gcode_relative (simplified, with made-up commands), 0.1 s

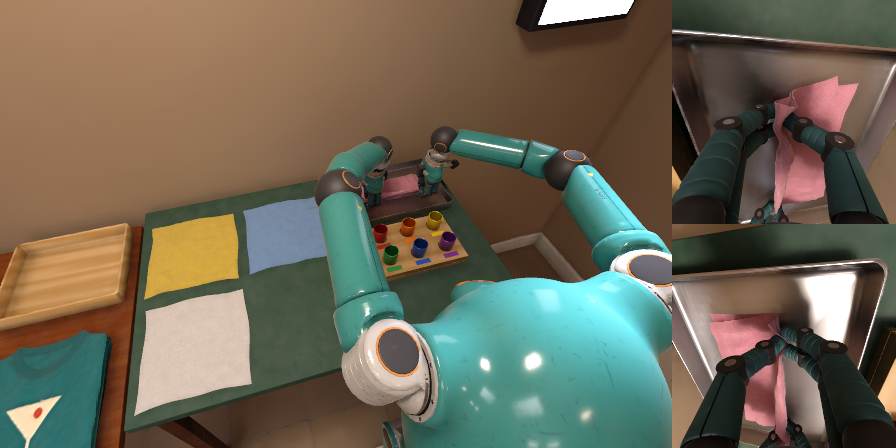R 636 -141 883, 20 0 -98, -98 -1 -20, 0, tips 0 -7 146, 12 4 148, -12 5 147. L 645 43 878, 18 0 -98, 98 1 18, 0, tips 0 6 144, 12 -7 146, -12 -7 145. Base. Camera -110 345 1685, 64 -16 -75, -26 -97 -1

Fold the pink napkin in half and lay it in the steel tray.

T1 G91 G1 X-0.6 Y0.2 Z0.2 A0.0 B0.0 C0.0 S0.2
